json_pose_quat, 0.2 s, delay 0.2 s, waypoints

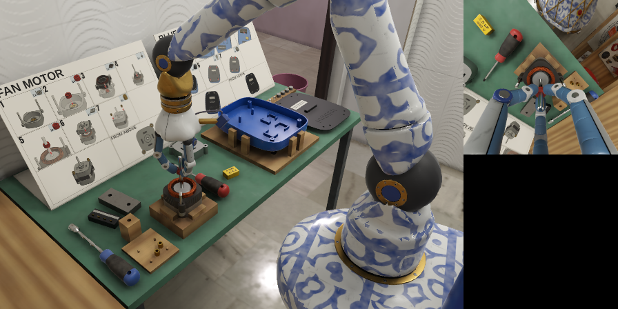R 485 -4 139, 0 0 -100, 1 100 0, 12, tips 0 -13 146, 11 7 146, -13 7 146. Base. Camera 81 585 682, 35 -73 -58, -90 -44 1
{"arm": {"position": [0.485, -0.004, 0.139], "rotation": [0.001, -0.005, -1.000, -0.001], "gripper": 0.012, "thumb": [0.000, -0.013, 0.146], "index": [0.011, 0.007, 0.146], "middle": [-0.013, 0.007, 0.146]}, "base": [0.000, 0.000, 0.000]}

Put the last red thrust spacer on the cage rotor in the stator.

{"arm": {"position": [0.485, -0.004, 0.114], "rotation": [-0.001, -0.004, -1.000, -0.001], "gripper": 0.000, "thumb": [0.000, -0.005, 0.142], "index": [-0.001, 0.002, 0.140], "middle": [-0.001, 0.000, 0.139]}}
